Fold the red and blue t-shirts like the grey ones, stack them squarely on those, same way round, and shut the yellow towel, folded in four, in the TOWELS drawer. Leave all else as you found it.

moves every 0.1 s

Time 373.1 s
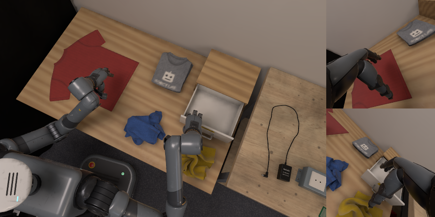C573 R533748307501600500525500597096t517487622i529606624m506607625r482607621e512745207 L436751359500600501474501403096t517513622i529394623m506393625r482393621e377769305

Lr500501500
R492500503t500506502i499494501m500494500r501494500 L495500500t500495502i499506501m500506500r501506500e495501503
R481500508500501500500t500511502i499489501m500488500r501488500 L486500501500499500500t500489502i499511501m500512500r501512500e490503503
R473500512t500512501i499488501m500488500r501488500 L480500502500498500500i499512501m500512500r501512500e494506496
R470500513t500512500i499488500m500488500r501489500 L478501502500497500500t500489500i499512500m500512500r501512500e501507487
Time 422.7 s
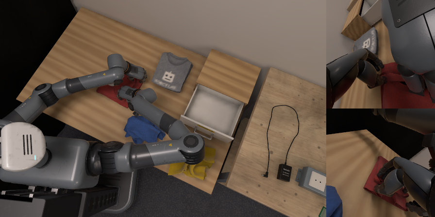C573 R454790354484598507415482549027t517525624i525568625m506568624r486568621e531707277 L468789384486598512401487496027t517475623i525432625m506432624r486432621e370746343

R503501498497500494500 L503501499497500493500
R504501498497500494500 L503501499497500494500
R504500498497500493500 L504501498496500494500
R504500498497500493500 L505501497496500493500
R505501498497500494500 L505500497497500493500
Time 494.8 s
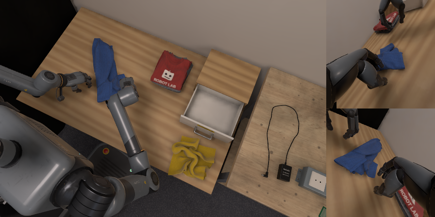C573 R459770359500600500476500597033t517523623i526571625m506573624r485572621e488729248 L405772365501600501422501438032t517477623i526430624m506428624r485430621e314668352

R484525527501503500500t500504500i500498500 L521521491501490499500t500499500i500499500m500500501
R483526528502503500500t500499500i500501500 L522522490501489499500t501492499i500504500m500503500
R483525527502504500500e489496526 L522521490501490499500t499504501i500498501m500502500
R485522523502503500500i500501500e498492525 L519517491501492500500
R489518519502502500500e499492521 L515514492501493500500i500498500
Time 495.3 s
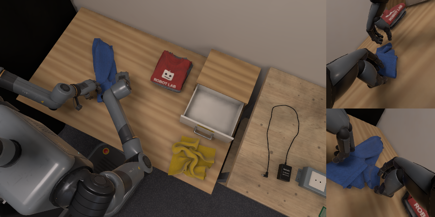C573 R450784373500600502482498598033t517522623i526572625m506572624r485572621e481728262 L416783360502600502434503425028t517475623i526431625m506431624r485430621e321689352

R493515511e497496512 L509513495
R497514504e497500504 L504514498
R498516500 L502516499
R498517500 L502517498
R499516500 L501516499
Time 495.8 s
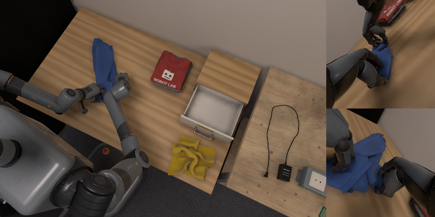C573 R449792375500600503482497598033t517522623i526572625m506572624r485572621e478728266 L418792359502600503436503424029t516476624i526431624m506431624r485430621e325698350

R499513500 L501513499
R499507500 L501507500
hold
R500501500 Lm500499500
hold
hold
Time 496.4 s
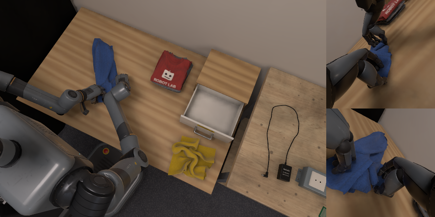C573 R448795375500600503482497598033t517522623i526572625m506572624r485572621e477728267 L418794359502600503436503424029t516476624i526431624m506431624r485430621e325700350

L500501500m500499501e496506491
Le490513479
Ri500499500 Le488517472
L501501499i500499501e489518468
Le491519466
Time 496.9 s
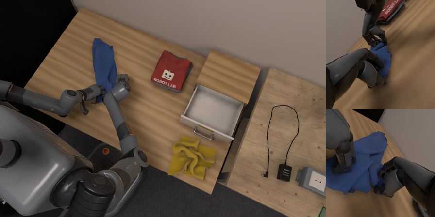C573 R448795375500600503482497598033t517522623i526571625m506572624r485572621e477727267 L419794358502600502435503424029t516476624i526430625m506431625r485430621e321706339

Le493519464
L500501500e495519463
L500501501e498518461
Lm500499500e501518460
Le504517459
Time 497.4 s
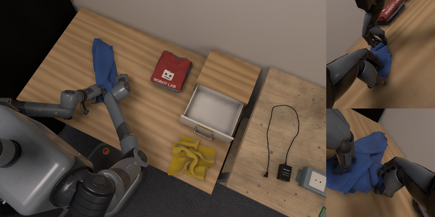C573 R448795375500600503482497598033t517522623i526571625m506572624r485572621e477728267 L419794358502600502436503424029t516476624i526431625m506431625r485430621e319716319

Rt501499501 Li500499499e507516458
Rt500503500i500496499m500497500r500497500 Lt500496500i500505499m500503500r500503500e510514462
Rt500505500i499495500m500495500r500495500 Lt500495500i499506500m500505500r500505500
Rt500506500 Lt500495500i500504500r500505500
R500501501i500496500m500495500r500495500 Lt500495500i500505500m500505500r500505500
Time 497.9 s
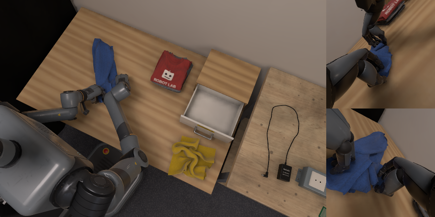C573 R448795375500600503482497598025t517526624i525567625m506568624r486568621e477728267 L418794358502600503436503424021t516472624i525435625m506435624r486434621e322721305

Rt500504500i500495500m500495500r500495500 Lt500496500i499505500m500505500r500505500
Rt500505500i500495500m500495500r500495500 Lt500495500m500505500r500505500
Rt500505500i500495500m500495500r500495500 Lt500495500i499506500m500505500r500505500
Rt500505500i499495500m500495500r500495500 Lt500495500i499506500m500505500r500505500
Rt500505500i499494500m500495500r500495500 Lt500495500i499506500m500505500r500505500
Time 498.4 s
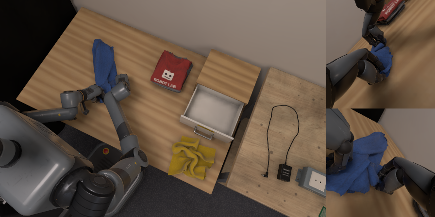C573 R448795375500600503482497598012t516532624i525560625m506560624r486560621e477728267 L418794359502600503436503424007t517465624i524442625m506442625r486442621e322721305

Rt500506500i499494500m500495500r500495500 Lt500495500i499507500m500505500r500505500
Rt500506500i499494500m500495500r500495500 L500501500t500494500i499507499m500505500r500506500
Rt500506500i499493500m500495500r500495500 L500501500500500500500t500494500i499508498m500506500r501506500
Rt501507500i499493499m500495500r500495500 Lt501496499m500507499r501506500
Rt501508499i499493498m500494500r500495500 Li500504499m500505499
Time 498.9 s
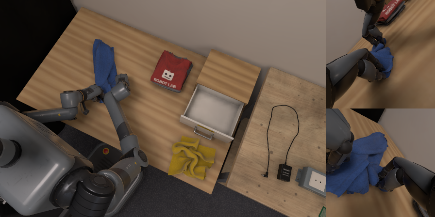C573 R448795376500600503482497598001t516537625i524554626m506554625r487552621e477728267 L419794359502600503436504424001t516464625i524447626m506446626r487450621e322721305

Rt501504499m500494499r500495500 Lt502482495i499510497m500506497
Rt501512497i499492498m500496498 Lt503471489i499516493m500508495
Rt503524492i499486495m500494496 Lt505464484i498520491m500510494
Rt504534486i498481492m500491495
Rt505535484i498480491m500490494
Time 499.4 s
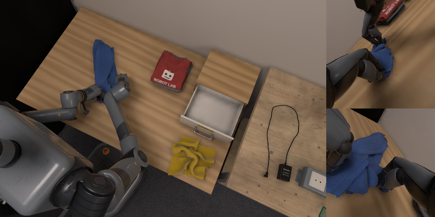C573 R448795376500600503482497598000t515538625i524552625m506553626r487548621e477728267 L418794358502600503436503424000t516463625i524447626m506446626r487452621e322721305

Rt505535484
hold
R500502501 L500501501
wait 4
R500502501 L501502501
L501502502
R501500501 L500499502
